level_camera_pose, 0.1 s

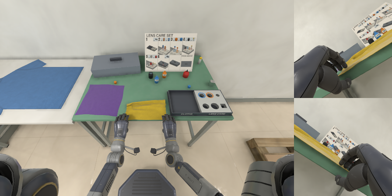R 109 665 344, -4 57 82, -4 -82 57, 26, tips 15 28 124, 21 69 125, 4 69 126, -13 66 122, -28 67 110. L -127 659 345, 5 58 82, -3 82 -57, 27, tips 15 -25 124, 21 -66 125, 4 -68 125, -13 -66 122, -27 -68 109. Base. Head 0 52. Camera 1499, 0 78 62, 100 0 0
R527666336496557582496418557026t500500500i500500500m500500500r500500500l500500500 L468665336505558582497582443027t500500500i500500500m500500500r500500500l500500500 B500500500 E500500

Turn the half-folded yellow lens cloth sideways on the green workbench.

R527666336496557582496418557019t500503501i500494500m500494500l501497500 L468665336505558582497582443019t500496500i500504500m500504500r500503500l500503500 E500499
